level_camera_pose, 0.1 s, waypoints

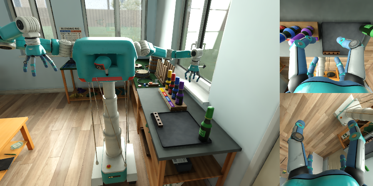R -511 245 760, 0 100 0, 99 0 15, 126, tips 0 -73 123, 72 0 123, 0 72 123, -72 0 123. L 435 440 1171, -1 100 1, 81 1 -59, 72, tips 0 43 123, 43 0 123, 0 -43 123, -43 0 123. Base. Camera 793, 1 44 90, 100 -2 0
R372561440500600500599500515126t500500500i500500500m500500500r500500500 L609610543499600501581501441072t500500500i500500500m500500500r500500500 B500500500

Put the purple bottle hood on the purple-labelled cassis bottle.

done
